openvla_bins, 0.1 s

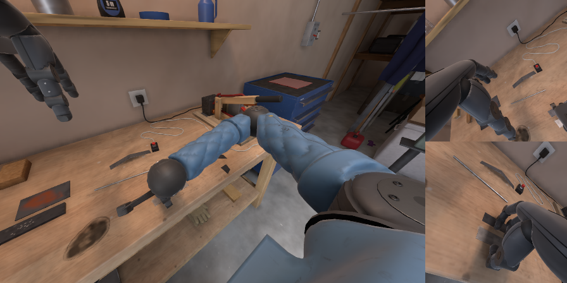R -154 173 455, 0 79 61, -50 -52 69, 17, tips 17 23 108, 26 70 109, 6 44 74, -13 40 67. L -256 -70 243, 0 80 60, 63 47 -62, 96, tips 17 13 122, 29 -106 123, 6 -107 125, -18 -107 121. Camera 1299, 0 -80 -60

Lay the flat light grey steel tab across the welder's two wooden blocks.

128 129 129 128 128 128 46 128 128 128 128 128 128 128 128 128 128 128 128 128 128 128 128 128 128 255 128 128 128 128 128 128 128 128 128 128 128 128
